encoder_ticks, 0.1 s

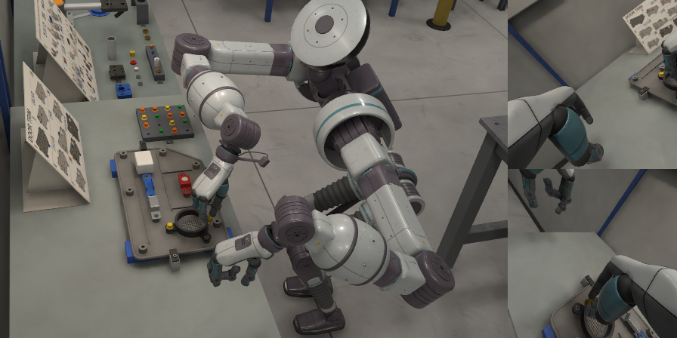R joints 134 -5 -86 102 64 -82 75, 543 380 134, -1 -2 -100, 82 58 -2, 1, tips 21 43 153, 24 73 156, 9 55 79. L joints -6 72 74 110 86 -86 2, 517 665 193, 1 -1 -100, -100 2 -1, 29, tips 22 -24 153, 22 -93 155, 9 -54 92. Torso joints 280. Base. Camera 717 1616 1348, -17 -75 -64, -98 14 10
3578,1989,1075,3213,2777,1117,2898,1,21,43,153,24,73,156,9,55,79,1977,2867,2895,3303,3030,1075,2071,29,22,-24,153,22,-93,155,9,-54,92,280,0,0,2048

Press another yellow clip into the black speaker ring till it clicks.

3559,1984,1050,3212,2750,1140,2914,1,22,51,151,26,64,152,9,55,79,1976,2866,2893,3303,3030,1078,2071,29,21,-24,153,22,-92,154,9,-54,93,282,0,0,2048
